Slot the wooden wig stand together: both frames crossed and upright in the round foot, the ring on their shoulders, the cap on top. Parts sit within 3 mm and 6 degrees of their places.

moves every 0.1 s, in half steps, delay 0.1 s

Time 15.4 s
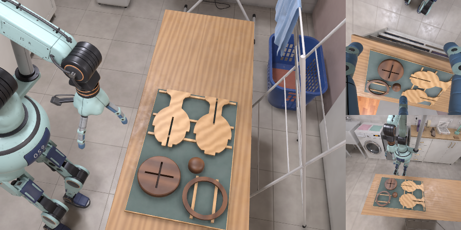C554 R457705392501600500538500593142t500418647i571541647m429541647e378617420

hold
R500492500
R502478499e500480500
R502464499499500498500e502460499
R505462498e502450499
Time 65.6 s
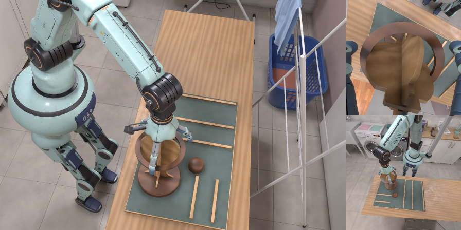C554 R506713381501600501526498597142t500417645i572542645m426543644e444619435

R564444507500510500500t500503501i488493501m509495502
R590470511500516500500t500502500i489494500m512493501
R604504514500522500500t500504500i490494500m511494500
R604532514500526500500t500510500i490495500m510494500
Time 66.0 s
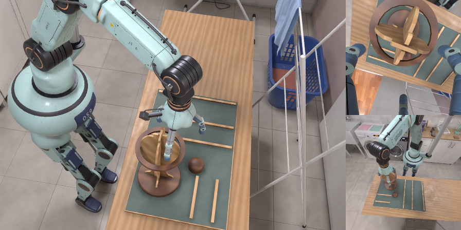C554 R521703383501600501535499594128t500423647i559534647m439536647e454625433

R599554516500526500500t500510500i490494500m510494500
R590568515499526498500t500509500i490494500m510494500
R582578517499528498500t500508500i490494500m510494500
R573586516499530498500t500508500i496498500m510494500
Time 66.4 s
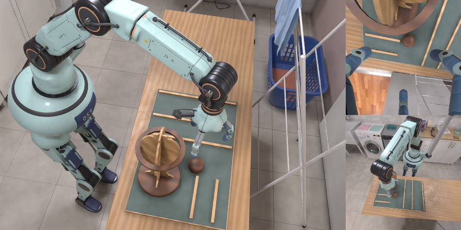C554 R542715387500600501553499585102t500435647i548527647m450529647e469639429

R557596515499532498500t500509500i496498500m504498500
R535604515499536498500t500509500i497498500m504498500
R504604514499540498500t500510500m502499500
R476598515500542500500t500499500i498499500
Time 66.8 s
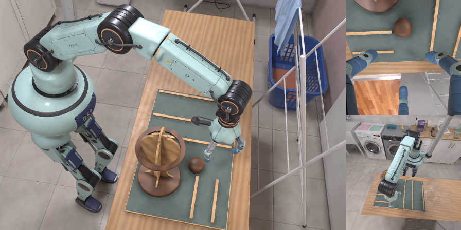C554 R552736390500600500573500568086t500446647i543525647m457525647e477649428

R453580512500542500500t500503500i492495499m509495499
R441558506499536498500t500500499i499500500m500499500
R444542502500526500500t500507499i494497499m506496499
R460532502500516500500t500504500i503502500m497502500
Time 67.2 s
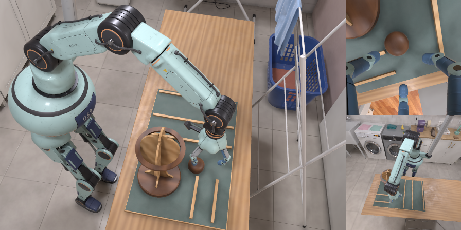C554 R542752392501600500590499544077t500449647i538522646m461522646e475646428

R474528500500508500500
R487522499500504500500
R496512500
hold
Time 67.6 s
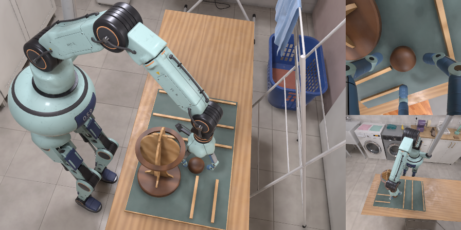C554 R537758392501600500592499539078t500452647i540523646m460524646e474645427

hold
R500510500
R500520500
R500526500
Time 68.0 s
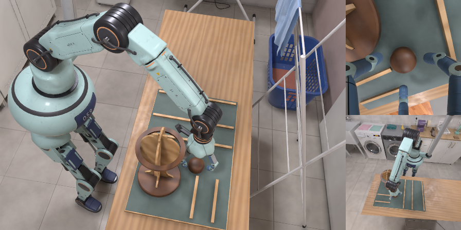C554 R537759392501600500592499539079t500452647i541524646m459524646e475646427

R501528502
R501524502
R500520500
R500514500
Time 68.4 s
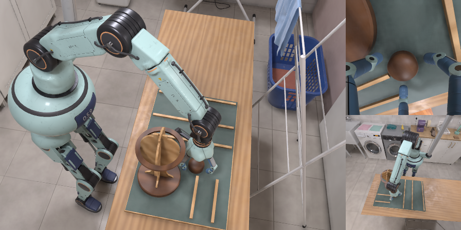C554 R537765392501600500592499539079t500452647i541524646m459524646e476649426

R500510500
hold
hold
hold
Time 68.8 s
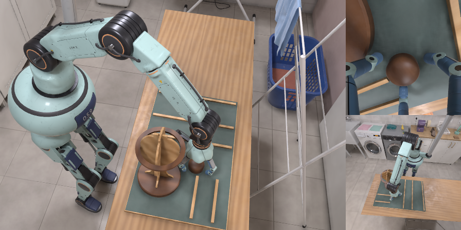C554 R537767392501600500592499539079t500452647i541524646m459524646e477650426

Rt500512500i490494500m510494500
hold
Rt500512500i490494500m510494500
Rt500511500i490494500m510494500
Rt500504499i496498499m504497499
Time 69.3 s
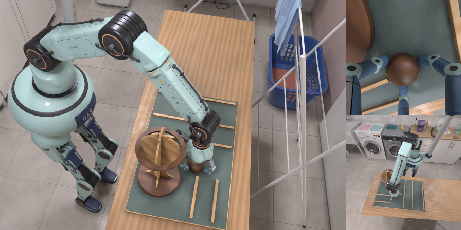C554 R537767392501600500592499539056t500464647i531518646m469518647e477650426

Rt500508497i491494497m510494497
Rt500513495i485491494m516491494
Ri484491494m516490494
R501494502
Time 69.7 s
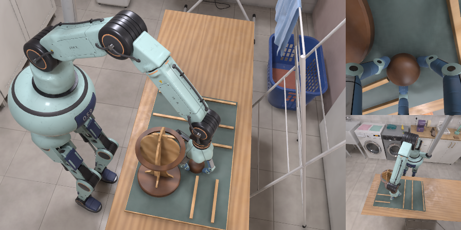C554 R537767392501600500592499539052t500466646i530517646m471518646e477650426

R502480505
R506462515
R511446526
R513430536
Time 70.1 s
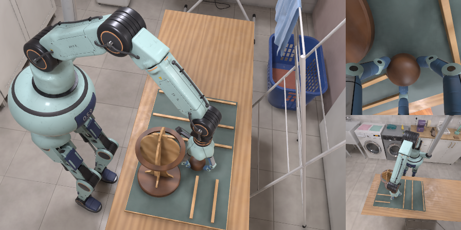C554 R538762394501600500592499539052t500467646i529517646m471517646e476647427

R514414542
R512402543
R507400541501500502500
R499396533
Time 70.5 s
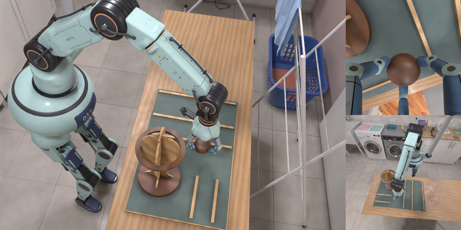C554 R541744403501600500592499539052t500467646i529517646m471517646e471638434

R493394525
R485394515
R476398504
R464402492
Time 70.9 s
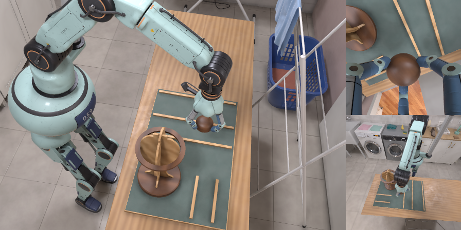C554 R539718408501600500592499539052t500467646i529517646m471517646e460627441

R454408481
R446414467
R438426453
R432440444
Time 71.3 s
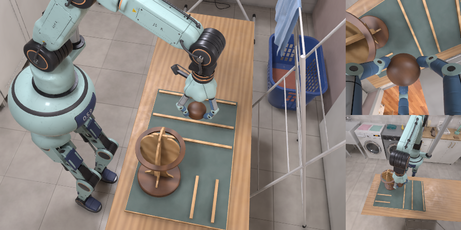C554 R528698403501600500592499539052t500467646i529517646m471517646e449620442

R429456437
R430472435
R438488438
R449502448
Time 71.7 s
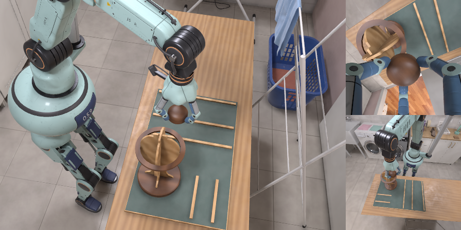C554 R512690389501600501592499539052t500467646i529517646m471517646e442617440

R464514461
R476520475
R487522486
R495516493
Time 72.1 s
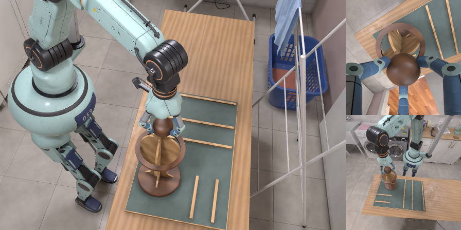C554 R505692382500600501592499539052t500467646i529517646m471517646e440617438

hold
hold
hold
R500502500
R497508499499500498500
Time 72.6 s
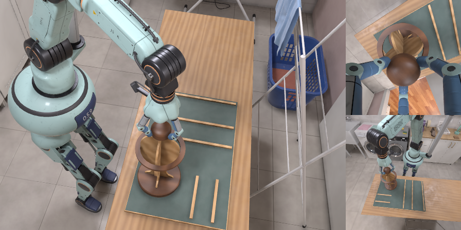C554 R505694381500600500592500539052t500467646i529517646m471517646e440617438

R497510499
R500508500
R500508500
R500508500
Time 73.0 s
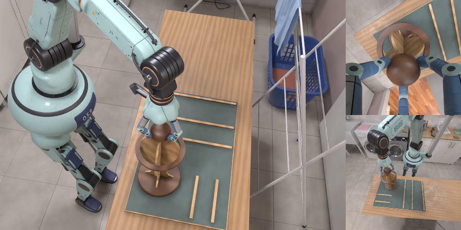C554 R504696381501600500592499539052t500467646i529517646m471517646e440617438

R500508500
R500510500
R500510500
R500512500
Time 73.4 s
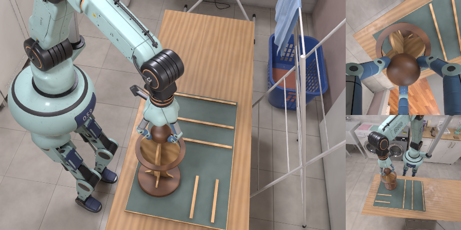C554 R504698381501600500592499539052t500467646i529517646m471517646e440617438

R500512500
R500510500
R500508500
R500508500
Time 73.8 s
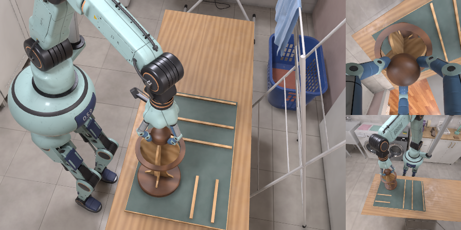C554 R504700381501600500592499539052t500467646i529517646m471517646e441617437

hold
hold
R500500500
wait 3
Rt500508498i490495497m510493497
Rt500502500i497499500m502498500
Rt500498500i501501500m499501500
Rt500496500i503502500m497502500
Rt500493500i506503500m495503500
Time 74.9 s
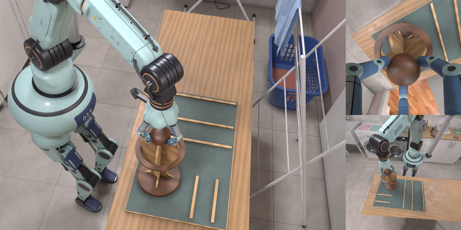C554 R504701381501600500592499539056t500464646i531518646m469518646e441617437

Rt500490500i510506500m491505500
Ri507504500m493504500
hold
Rt500499500
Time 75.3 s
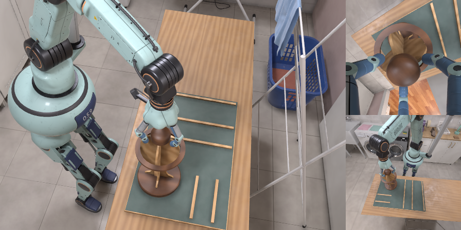C554 R504701381501600500592499539074t500455646i539523646m461523646e441617437

hold
R500496500
R500482500
R497466503
R489448509
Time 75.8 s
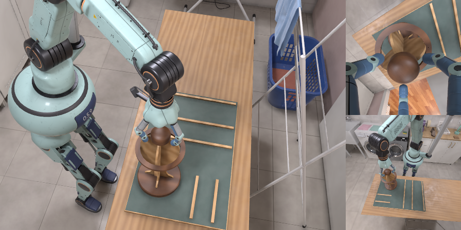C554 R504697381501600500592499539074t500455647i539523646m461523646e440617438

R481436517
R468430527
R458438534
R459452535
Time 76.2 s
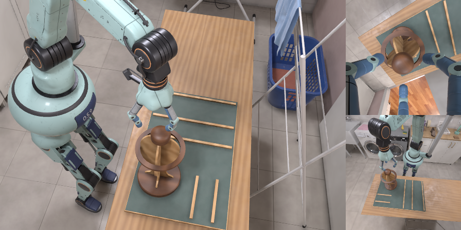C554 R498683386501600500592499539074t500455647i539523646m461523646e432612445

R465470530
R473482523
R480490515
hold
